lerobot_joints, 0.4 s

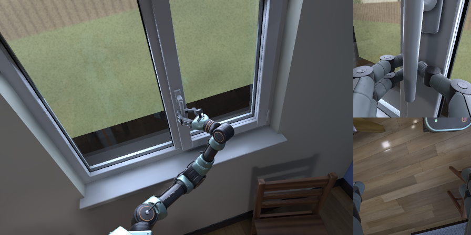R joints 16 131 135 -49 75 124, 313 -326 1039, 0 0 -100, 0 100 0, 126, tips 0 -75 146, 12 74 147, -12 74 147. L joints 65 47 90 90 109 -73, 256 646 1338, -76 64 1, 64 76 0, 8, tips 0 13 146, 12 -13 147, -12 -13 147. Torso joints 576. Camera 373 -221 2123, -12 72 -68, 99 3 -15
{"right_j1.pos": 15.9, "right_j2.pos": 130.8, "right_j3.pos": 135.4, "right_j4.pos": -48.8, "right_j5.pos": 75.2, "right_j6.pos": 123.8, "right_grip.pos": 100, "right_thumb_x.pos": 0.0, "right_thumb_y.pos": -74.9, "right_thumb_z.pos": 145.6, "right_index_x.pos": 11.5, "right_index_y.pos": 73.6, "right_index_z.pos": 146.7, "right_middle_x.pos": -11.5, "right_middle_y.pos": 73.6, "right_middle_z.pos": 146.7, "left_j1.pos": 64.5, "left_j2.pos": 47.4, "left_j3.pos": 90.2, "left_j4.pos": 90.2, "left_j5.pos": 108.5, "left_j6.pos": -72.9, "left_grip.pos": 6, "left_thumb_x.pos": 0.0, "left_thumb_y.pos": 12.5, "left_thumb_z.pos": 145.5, "left_index_x.pos": 11.5, "left_index_y.pos": -12.5, "left_index_z.pos": 146.5, "left_middle_x.pos": -11.5, "left_middle_y.pos": -12.5, "left_middle_z.pos": 146.5, "t1.pos": 576.1}

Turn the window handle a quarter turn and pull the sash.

{"right_j1.pos": 14.9, "right_j2.pos": 132.1, "right_j3.pos": 135.0, "right_j4.pos": -48.1, "right_j5.pos": 74.1, "right_j6.pos": 123.0, "right_grip.pos": 100, "right_thumb_x.pos": 0.0, "right_thumb_y.pos": -74.9, "right_thumb_z.pos": 145.6, "right_index_x.pos": 11.5, "right_index_y.pos": 73.6, "right_index_z.pos": 146.8, "right_middle_x.pos": -11.5, "right_middle_y.pos": 73.6, "right_middle_z.pos": 146.8, "left_j1.pos": 73.0, "left_j2.pos": 41.5, "left_j3.pos": 80.5, "left_j4.pos": 87.2, "left_j5.pos": 108.3, "left_j6.pos": -59.6, "left_grip.pos": 0, "left_thumb_x.pos": 0.0, "left_thumb_y.pos": 6.1, "left_thumb_z.pos": 145.5, "left_index_x.pos": 11.5, "left_index_y.pos": -6.2, "left_index_z.pos": 146.6, "left_middle_x.pos": -11.5, "left_middle_y.pos": -6.2, "left_middle_z.pos": 146.6, "t1.pos": 576.2}
